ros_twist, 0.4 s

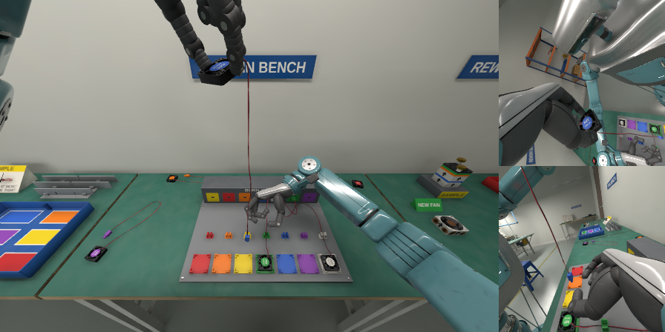R 444 -34 105, -79 24 -56, 28 96 2, 15, tips 17 26 107, 18 68 107, 7 44 74. L 389 31 499, 21 -28 -94, 66 75 -7, 24, tips 16 -17 124, 15 -67 126, 7 -45 62. Base. Head 0 37. Camera 176 0 517, 80 0 -60, 0 -100 0

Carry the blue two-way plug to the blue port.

right_twist: {linear: {x: -0.020, y: 0.088, z: -0.026}, angular: {x: 0.02, y: 0.03, z: 0.28}}
right_gripper: {position: 0.015}
right_thumb: {thumb_x: 0.000, thumb_y: 0.000, thumb_z: 0.000}
right_index: {index_x: 0.000, index_y: 0.000, index_z: 0.000}
right_middle: {middle_x: 0.000, middle_y: 0.000, middle_z: 0.000}
left_twist: {linear: {x: 0.000, y: 0.000, z: 0.000}, angular: {x: 0.00, y: 0.00, z: 0.00}}
left_gripper: {position: 0.009}
left_thumb: {thumb_x: 0.000, thumb_y: 0.000, thumb_z: 0.000}
left_index: {index_x: 0.000, index_y: 0.000, index_z: 0.000}
left_middle: {middle_x: 0.000, middle_y: 0.000, middle_z: 0.000}
cmd_vel: {linear: {x: 0.000, y: 0.000}, angular: {z: 0.000}}
head: {pan: 0.00, tilt: 0.00}
